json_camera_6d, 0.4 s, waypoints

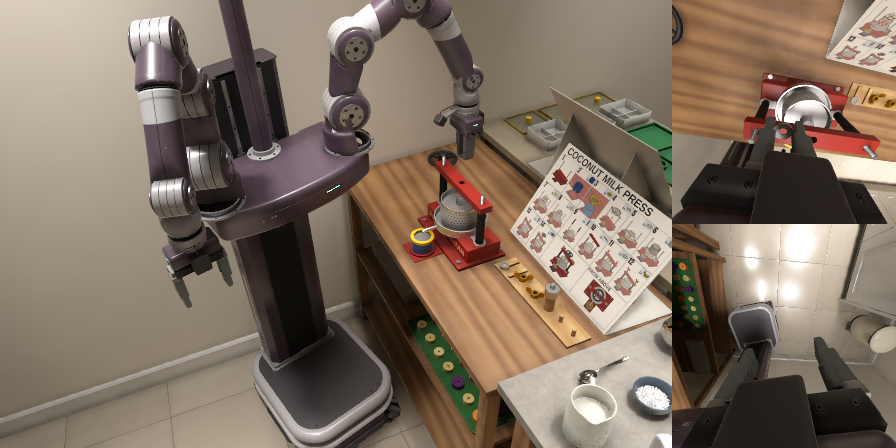R -255 128 1056, 11 78 62, -82 42 -38, 78. L 360 -201 1493, 12 77 62, 31 56 -76, 25. Base. Camera 1831, -11 -77 -63
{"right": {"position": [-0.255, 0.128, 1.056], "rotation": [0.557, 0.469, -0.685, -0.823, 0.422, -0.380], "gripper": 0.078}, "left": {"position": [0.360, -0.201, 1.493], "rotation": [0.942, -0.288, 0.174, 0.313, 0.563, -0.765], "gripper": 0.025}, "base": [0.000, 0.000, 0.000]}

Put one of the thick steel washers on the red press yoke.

{"right": {"position": [-0.255, 0.128, 1.056], "rotation": [0.557, 0.469, -0.685, -0.823, 0.423, -0.380], "gripper": 0.078}, "left": {"position": [0.322, -0.217, 1.511], "rotation": [0.943, -0.280, 0.180, 0.315, 0.572, -0.758], "gripper": 0.000}, "base": [0.000, 0.000, 0.000]}
